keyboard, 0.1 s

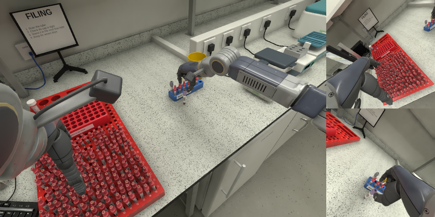R 61 443 584, -13 97 20, -55 -24 80, 24, tips 15 20 124, 15 74 126, 6 43 74, -10 40 66, -21 39 60. L -180 268 155, 0 100 0, 57 0 -82, 96, tips 15 12 123, 21 -106 124, 4 -106 125, -13 -107 122, -28 -104 102. Camera 555, -4 70 71, 100 6 0

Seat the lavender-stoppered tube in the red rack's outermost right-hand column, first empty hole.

R> d1 f7 w1 x8
